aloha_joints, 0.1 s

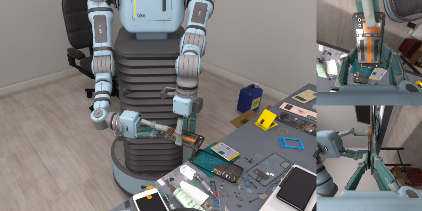R joints 28 -3 42 94 -71 160, 491 32 40, 31 95 0, 0 0 -100, 5. L joints 58 -14 44 -7 -103 70, 530 96 55, 0 0 -100, -87 50 0, 64. Torso joints 213. Camera 1183 -4 568, -85 2 -53, 3 100 0
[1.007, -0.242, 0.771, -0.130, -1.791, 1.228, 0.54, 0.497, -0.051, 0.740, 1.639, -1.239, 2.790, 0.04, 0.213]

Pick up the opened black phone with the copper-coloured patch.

[1.009, -0.242, 0.767, -0.129, -1.789, 1.228, 0.75, 0.496, -0.050, 0.741, 1.641, -1.240, 2.790, 0.00, 0.213]
